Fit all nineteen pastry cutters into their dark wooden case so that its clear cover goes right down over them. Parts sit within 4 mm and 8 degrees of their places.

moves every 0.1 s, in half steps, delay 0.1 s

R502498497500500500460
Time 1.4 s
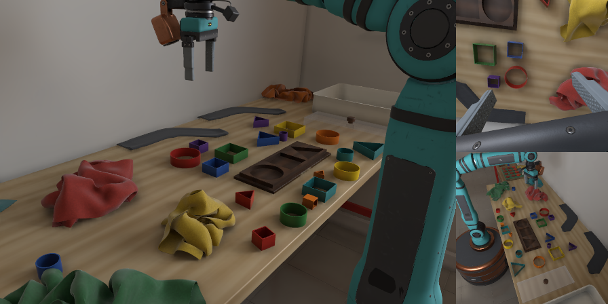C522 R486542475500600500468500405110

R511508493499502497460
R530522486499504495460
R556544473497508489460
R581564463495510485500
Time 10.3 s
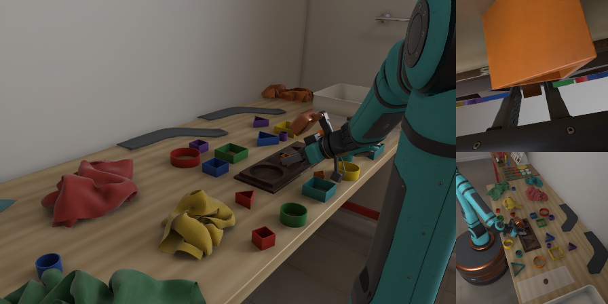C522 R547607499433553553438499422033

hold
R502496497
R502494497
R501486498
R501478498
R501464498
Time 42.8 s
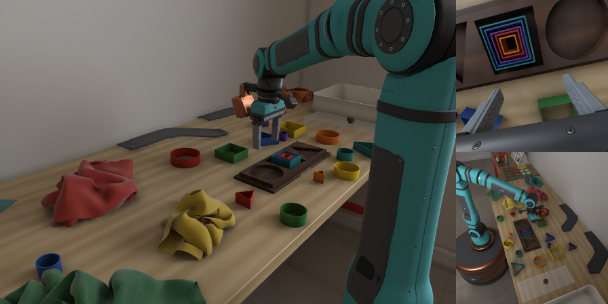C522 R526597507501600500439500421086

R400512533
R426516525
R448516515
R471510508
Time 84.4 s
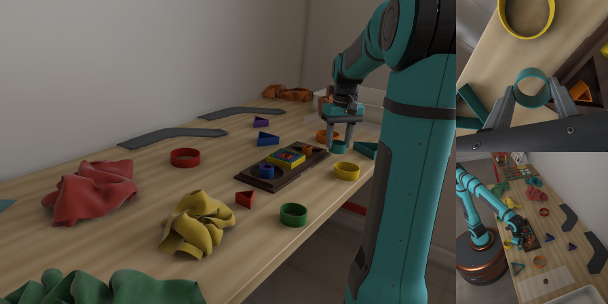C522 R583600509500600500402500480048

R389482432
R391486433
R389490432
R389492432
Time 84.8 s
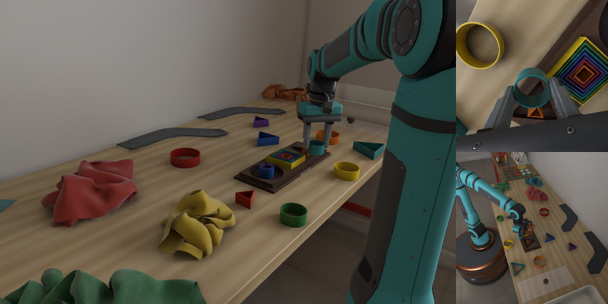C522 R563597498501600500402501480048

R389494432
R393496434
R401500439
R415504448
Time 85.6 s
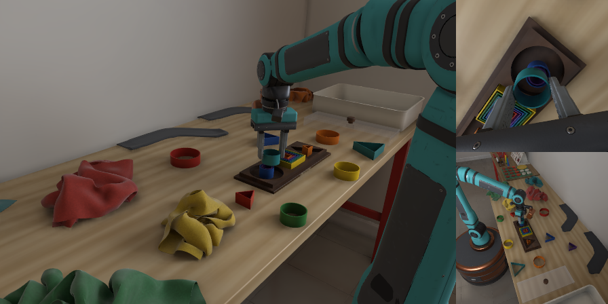C522 R532598480501600500402500480048

hold
hold
hold
R500510500
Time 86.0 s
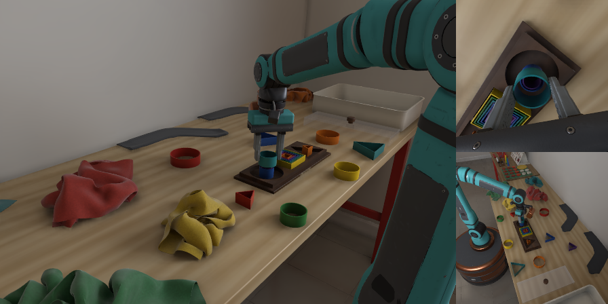C522 R531598479500600499402500480048

R500524500
R500538500
R503544499
R504538498
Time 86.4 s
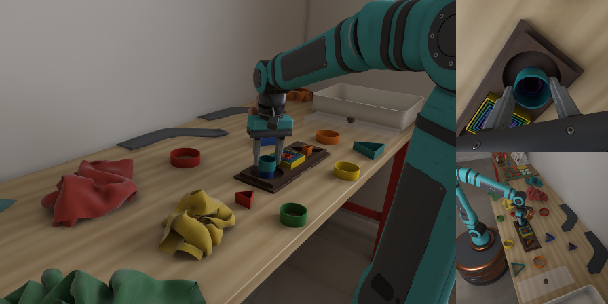C522 R531604480500600499402500480048

R501526498
R501512498
R501504498
hold
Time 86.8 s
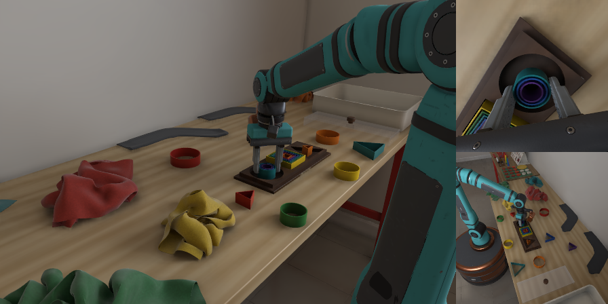C522 R531608480500600499402500480049

hold
R501500498502500501510
hold
hold
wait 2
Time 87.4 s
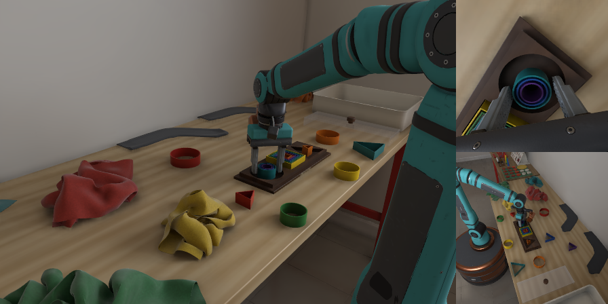C522 R531608480499600500402500480059

R501496498
R501484498
R502462497
R504448486
R508452465
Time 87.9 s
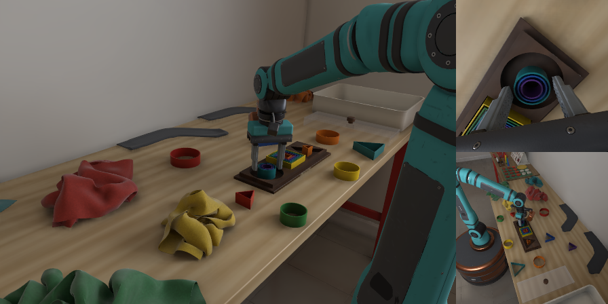C522 R531603479499600500402499480059

R515464434
R522472403
R527478383500500500513
R529484372
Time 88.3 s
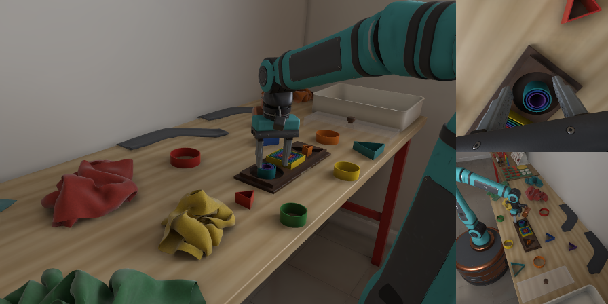C522 R534598465499600500402500480062

R528494370
R527502371
R526508380
R525512394
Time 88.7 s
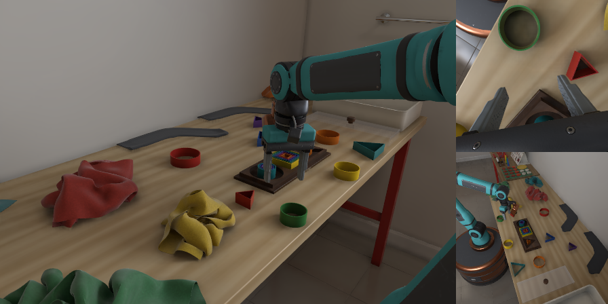C522 R539598442500600501402500480072

R520516414
R515516437
R510514461
R507508481
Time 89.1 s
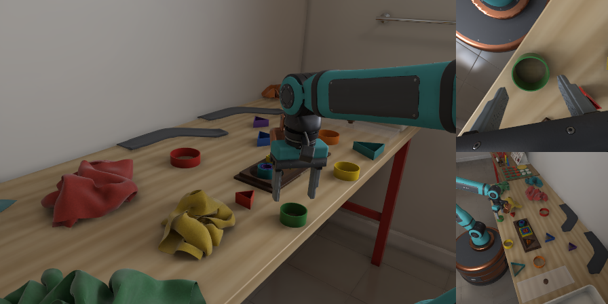C522 R542601429500600501402500480072

hold
hold
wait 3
R499500502
R501500503
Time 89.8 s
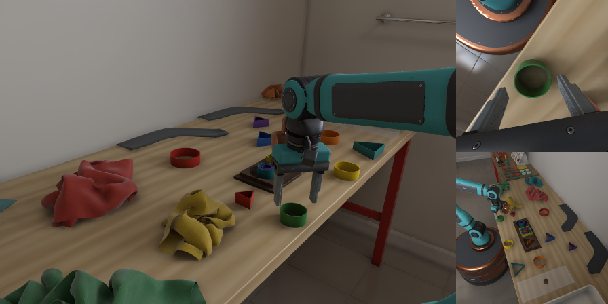C522 R542601428500600500402500480072

hold
hold
hold
R499512502
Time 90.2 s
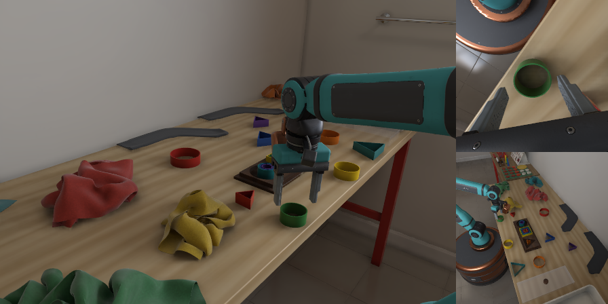C522 R542601429500600500402500480072

R499524502500500500497
R500534500
R502532501500500500497
R503526499
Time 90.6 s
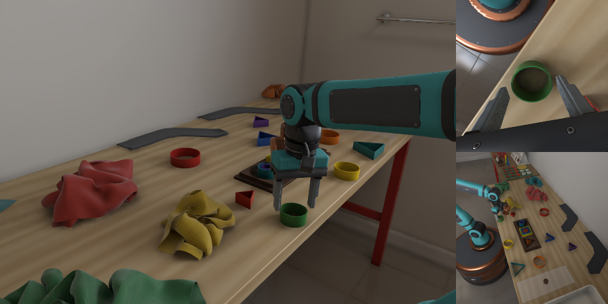C522 R542606429500600500402500480066

R502520501500500500497
R500514500
R500508500500500500497
hold
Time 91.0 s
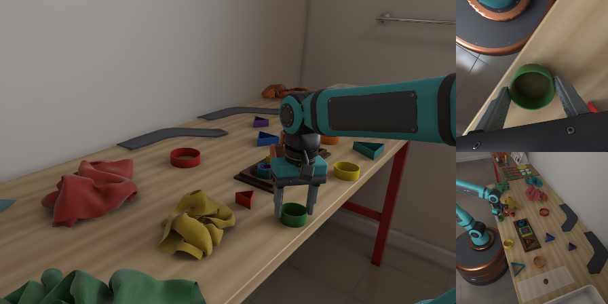C522 R542609429500600500402500480060

R502500501500500500497
hold
R502498501
R500484500
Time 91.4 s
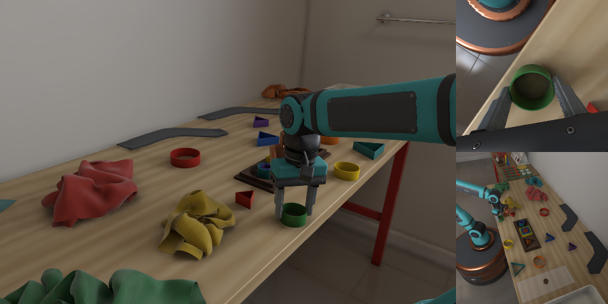C522 R542609429500600500402500480059

R501470503
R496460521
R491460546
R483462581
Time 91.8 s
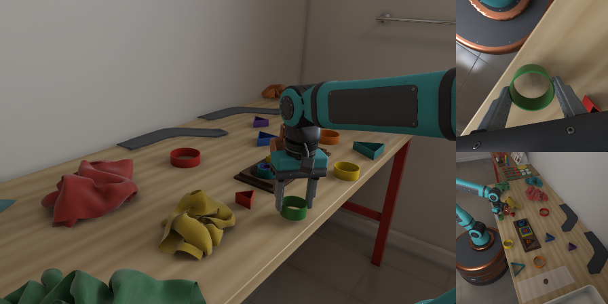C522 R541604432500600500402500480059

R476464607
R474468623
R474474627
R474482627
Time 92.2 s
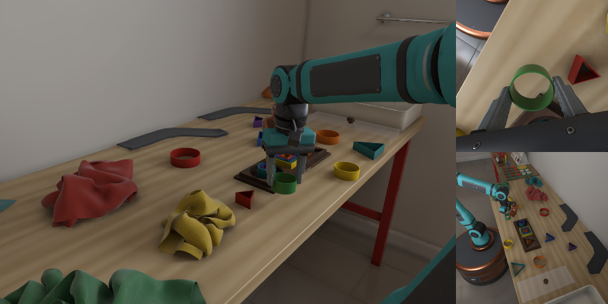C522 R537598452500600500402500480059

R475488625
R478494613
R481500596
R487506572
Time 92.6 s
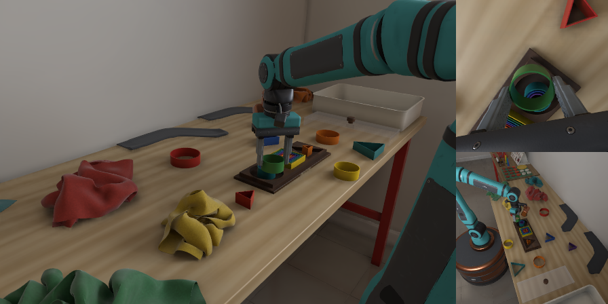C522 R533597473500600499402500480059

R490508550
R495506527
R498502511
hold
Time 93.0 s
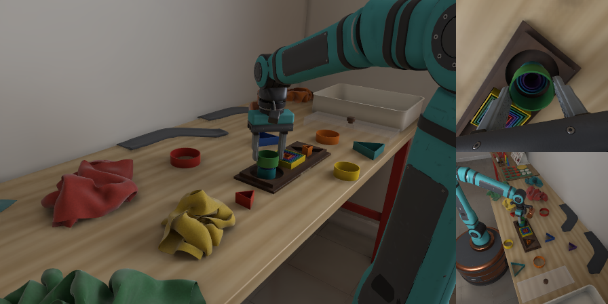C522 R531598480500600500402500480059

hold
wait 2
R500496496
hold
hold
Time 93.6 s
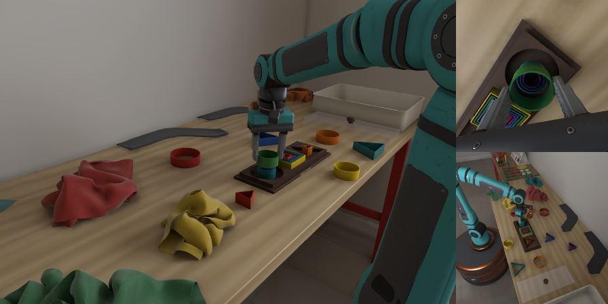C522 R531598480500600500402500480059

R502498497
hold
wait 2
R501510498
R501524498
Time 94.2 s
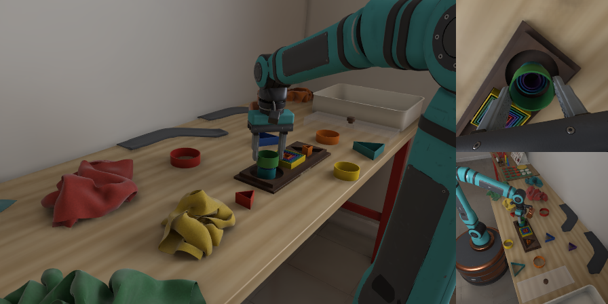C522 R531599479500600500402500480059

R501538498
R501542498
R501536498
R501524498
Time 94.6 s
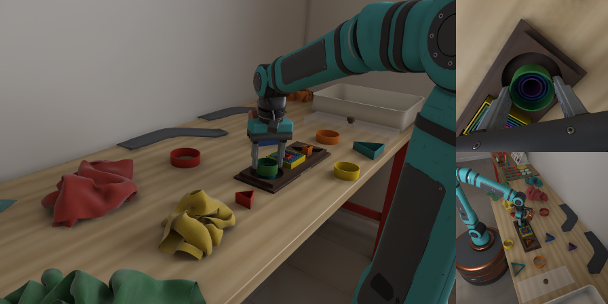C522 R531606480500600500402500480059

R502512497
hold
hold
R501500498
hold
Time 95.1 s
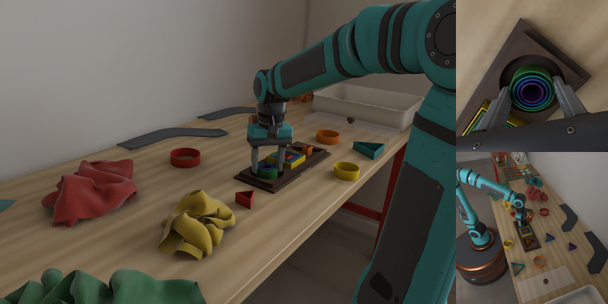C522 R531607479500600500402500480059

R501500498500502500510
hold
R501498498
hold
hold
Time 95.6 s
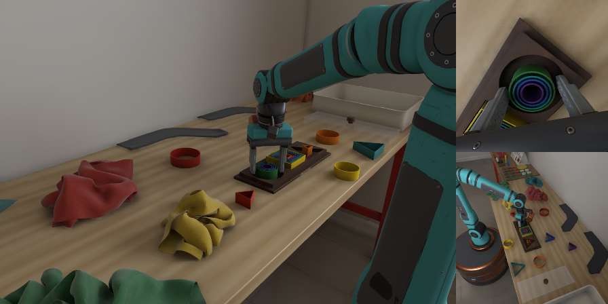C522 R531608479500600500402500481069

hold
R501492498
R501474498
R504454498
R521450501
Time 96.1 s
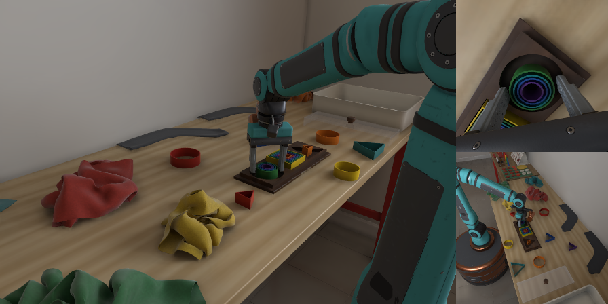C522 R531605479500600500402500481069

R545460504
R574472510
R599478511500500500513
R613482515
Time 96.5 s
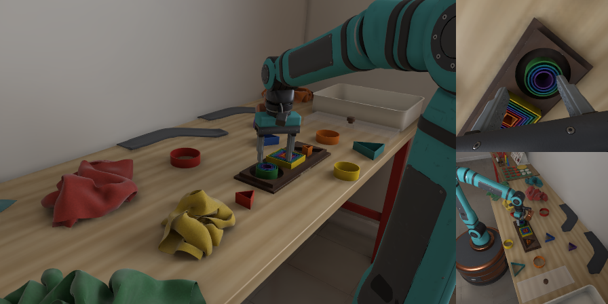C522 R540599481500600500402500481072

R619486516
R619494516
R620498515
R620504515
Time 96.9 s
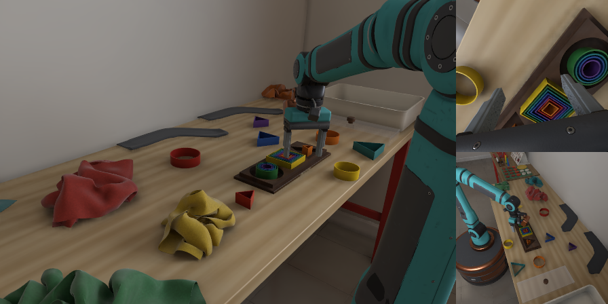C522 R560597484499600500402499481082

R617508515
R607512514
R593514512
R572514509
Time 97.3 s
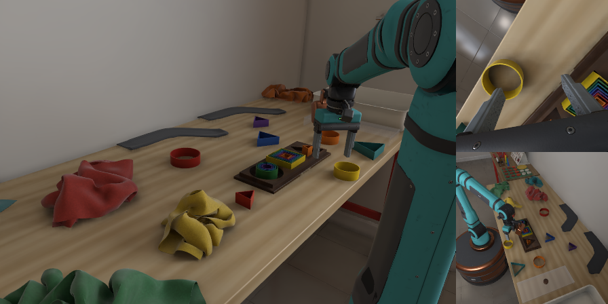C522 R580599487499600500402499481082

R551514505
R529510502
hold
hold
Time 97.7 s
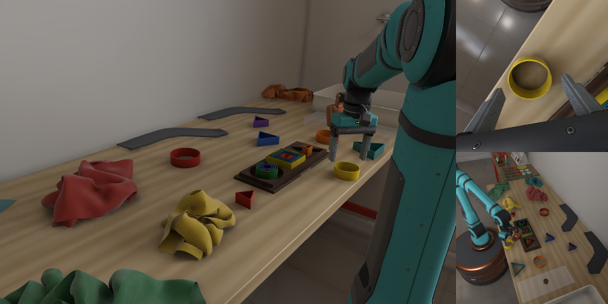C522 R588601488499600500402499481082

hold
R502510497
R504524498500500500497
R504532498500500500496
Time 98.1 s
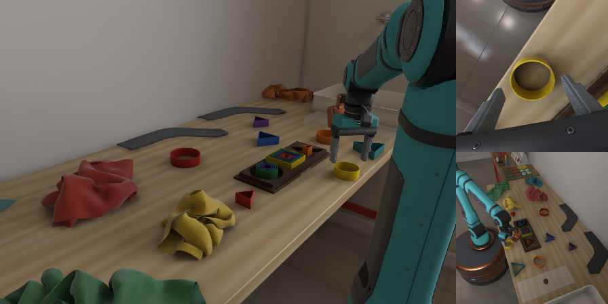C522 R589603488500600500402500481079

R502532497
R500526496500500500497
R501518498
R501512498500500500497
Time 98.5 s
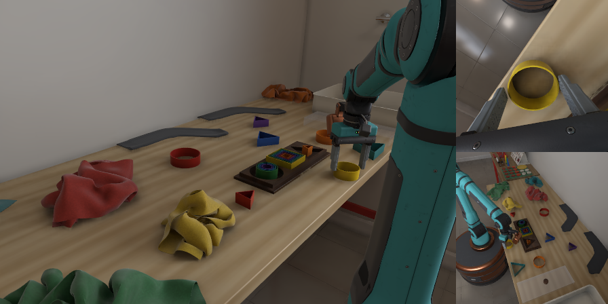C522 R589608488500600500402500481075

R501506498
R501502498500500500497
R501500498
hold
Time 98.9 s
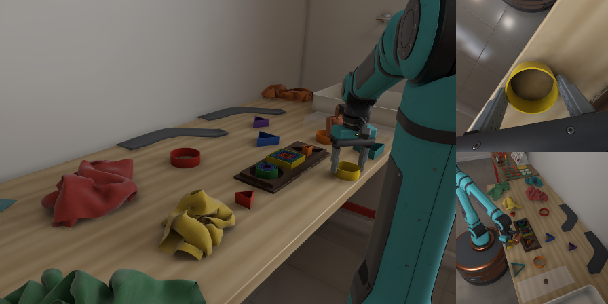C522 R589609488500600499402500481070

R501496498
R501484498
R498470496502500501497
R481462493502500501496
R459460491500500500509
R427454488
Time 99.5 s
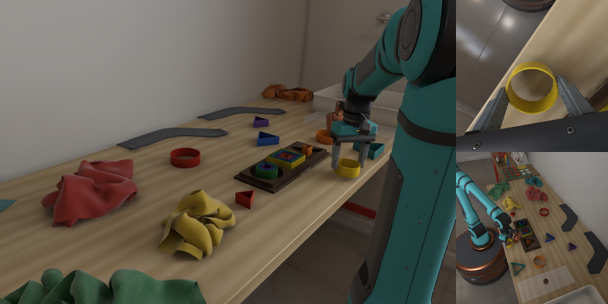C522 R587605487500600500402500481068

R402450484500498500497
R387460482502498501509
R383476480
R385488481
